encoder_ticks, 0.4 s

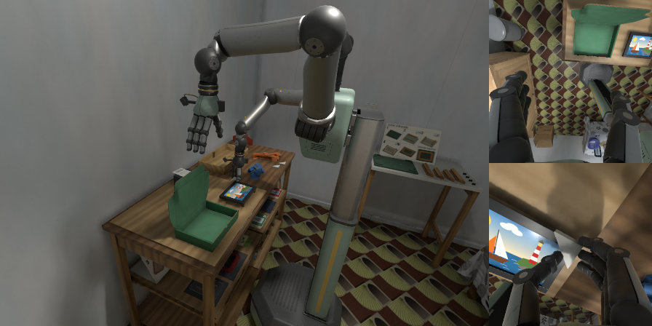R joints 89 21 -125 93 -51 -4 -143, 508 -113 73, 3 5 -100, 55 -83 -2, 22, tips 0 -21 145, 23 21 147, 0 19 147, -23 17 146. L joints 9 139 1 117 -73 48 -150, 366 447 522, 0 0 -100, 0 -100 0, 126, tips 0 76 145, 23 -74 147, 0 -74 147, -23 -74 147. Torso joints 860. Base. Camera -23 1080 798, 34 -84 -43, -91 -40 6
3058,2290,623,3101,1466,2007,423,22,0,-21,145,23,21,147,0,19,147,-23,17,146,2148,3632,2058,3376,1213,2593,347,126,0,76,145,23,-74,147,0,-74,147,-23,-74,147,860,0,0,2048

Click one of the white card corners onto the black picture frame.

3043,2286,619,3096,1477,1990,423,19,0,-19,144,23,19,147,0,17,147,-23,17,147,2148,3632,2057,3376,1213,2593,347,126,0,76,145,23,-74,147,0,-74,147,-23,-74,147,860,0,0,2048
